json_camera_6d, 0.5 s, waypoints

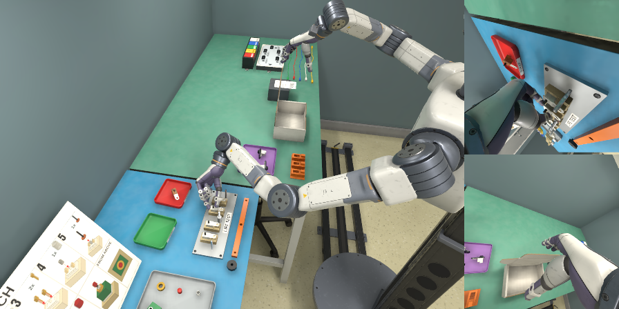R 244 -343 1140, 0 74 67, -76 -44 48, 96, tips 15 -12 123, 21 106 124, 4 106 125, -13 107 122, -28 104 102. L -70 177 1058, 13 92 -36, 86 -29 -43, 8, tips 16 -30 125, 16 -63 126, 7 -44 67, -10 -42 59, -22 -41 53. Camera 886, 0 -74 -67
{"right": {"position": [0.244, -0.343, 1.140], "rotation": [-0.655, 0.506, -0.560, -0.755, -0.443, 0.483], "gripper": 0.096, "thumb": [0.015, -0.012, 0.123], "index": [0.021, 0.106, 0.124], "middle": [0.004, 0.106, 0.125], "ring": [-0.013, 0.107, 0.122], "little": [-0.028, 0.104, 0.102]}, "left": {"position": [-0.070, 0.177, 1.058], "rotation": [0.502, 0.249, 0.828, 0.855, -0.288, -0.431], "gripper": 0.008, "thumb": [0.016, -0.030, 0.125], "index": [0.016, -0.063, 0.126], "middle": [0.007, -0.044, 0.067], "ring": [-0.010, -0.042, 0.059], "little": [-0.022, -0.041, 0.053]}}

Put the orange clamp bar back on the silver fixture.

{"right": {"position": [0.244, -0.343, 1.140], "rotation": [-0.655, 0.506, -0.560, -0.755, -0.443, 0.483], "gripper": 0.096, "thumb": [0.015, -0.012, 0.123], "index": [0.021, 0.106, 0.124], "middle": [0.004, 0.106, 0.125], "ring": [-0.013, 0.107, 0.122], "little": [-0.028, 0.104, 0.102]}, "left": {"position": [-0.064, 0.143, 1.031], "rotation": [0.434, 0.075, 0.898, 0.890, -0.186, -0.415], "gripper": 0.013, "thumb": [0.015, -0.027, 0.124], "index": [0.015, -0.067, 0.125], "middle": [0.007, -0.044, 0.072], "ring": [-0.010, -0.039, 0.065], "little": [-0.021, -0.039, 0.059]}}
